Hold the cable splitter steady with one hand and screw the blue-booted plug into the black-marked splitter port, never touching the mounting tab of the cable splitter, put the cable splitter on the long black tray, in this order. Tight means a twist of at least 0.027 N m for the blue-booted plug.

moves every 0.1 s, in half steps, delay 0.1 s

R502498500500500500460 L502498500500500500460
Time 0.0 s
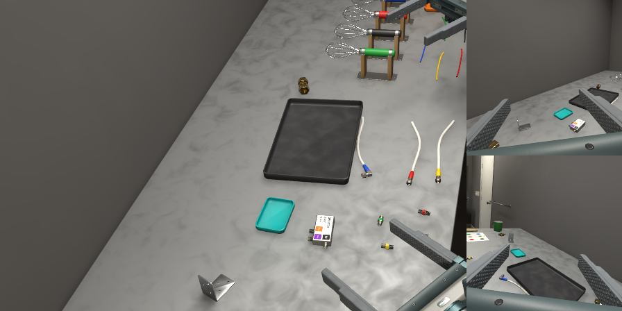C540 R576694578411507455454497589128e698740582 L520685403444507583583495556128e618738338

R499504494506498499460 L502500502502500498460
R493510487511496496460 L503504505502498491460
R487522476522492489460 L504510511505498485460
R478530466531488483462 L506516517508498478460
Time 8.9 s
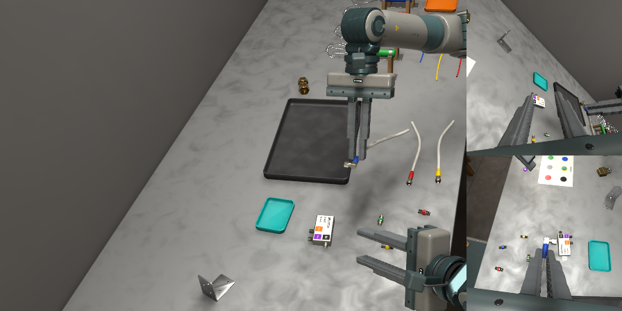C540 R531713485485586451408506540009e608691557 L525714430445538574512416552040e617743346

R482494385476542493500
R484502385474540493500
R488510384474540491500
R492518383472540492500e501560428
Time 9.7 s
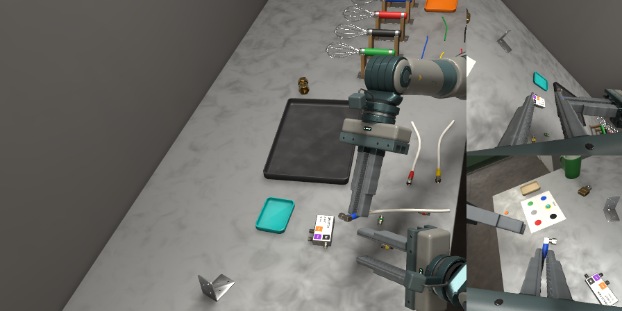C540 R526715447467573439436531571009e607705536 L525714430445538574512416552040e616743346

R506518460489514496500
R504512479
hold
hold
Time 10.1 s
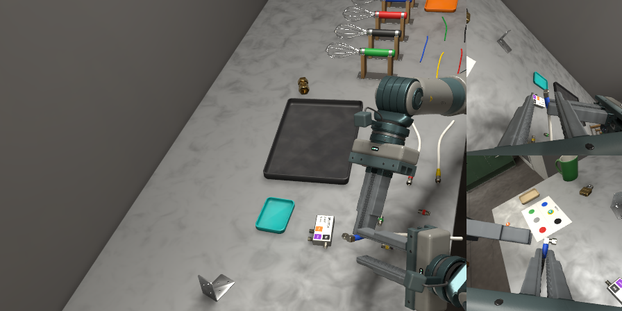C540 R526719439463569438444538574009e608711531 L525714430445538574512416552040e616743346

hold
hold
L494502511500502502482
L487506523501502504500
L476512534
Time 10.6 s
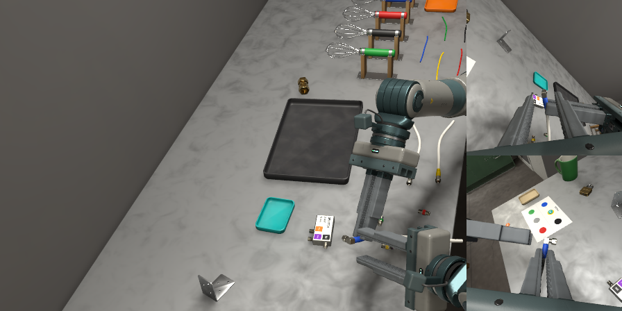C540 R526719438463569438445538574009e608711530 L525714430445538575513416552028e616743346

L475514538
L477514538
L480512533
L487508523
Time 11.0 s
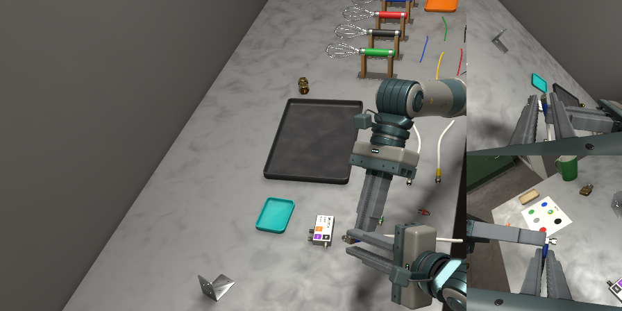C540 R526719438463569438445538574009e608711530 L520716436445537575514416552022e613745350

L491504516
hold
hold
L502498502
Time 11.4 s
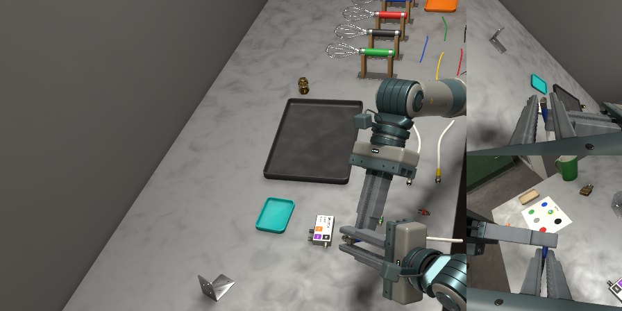C540 R526719438463569438445538574009e608711530 L518718439445537575514416552022e611746353

L502498502500500500479
hold
hold
hold
